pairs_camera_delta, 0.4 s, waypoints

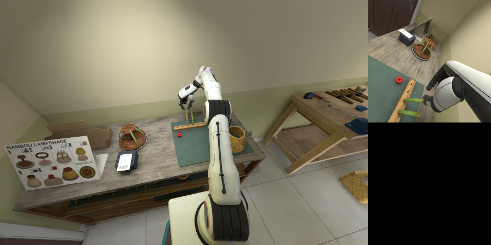R 15 -118 973, 2 69 73, -100 8 -5, 5, tips 21 47 176, 22 86 178, 9 61 105, -14 57 94, -30 56 85. Base. Camera 823, 0 -71 -71

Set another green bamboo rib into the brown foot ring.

position x=+58 y=+17 z=+31 rotation rx=+3.9 ry=-7.7 rz=-1.2 grip=+1 thumb thumb_x=+0 thumb_y=-1 thumb_z=+0 index index_x=+0 index_y=+0 index_z=+0 middle middle_x=+0 middle_y=+0 middle_z=+0 ring ring_x=+0 ring_y=+1 ring_z=+0 little little_x=+0 little_y=+0 little_z=+0 | base forward=+0 left=+0 turn_left=+0.0
